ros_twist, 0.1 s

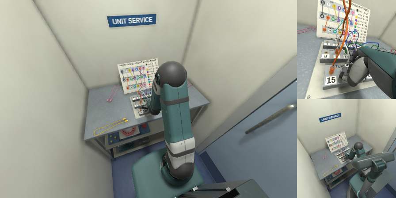R 534 4 42, 28 35 -90, 84 -53 5, 1, tips 21 34 107, 18 56 108, 7 45 63. Base. Head -19 47. Camera 16 148 740, 65 -22 -73, -32 -95 0

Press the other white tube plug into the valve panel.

twist: {linear: {x: -0.010, y: -0.006, z: -0.012}, angular: {x: 0.00, y: 0.00, z: 0.00}}
gripper: {position: 0.000}
thumb: {thumb_x: 0.004, thumb_y: 0.001, thumb_z: -0.010}
index: {index_x: 0.002, index_y: 0.000, index_z: -0.011}
middle: {middle_x: 0.000, middle_y: 0.000, middle_z: 0.000}
cmd_vel: {linear: {x: 0.000, y: 0.000}, angular: {z: 0.00}}
head: {pan: 0.00, tilt: 0.00}
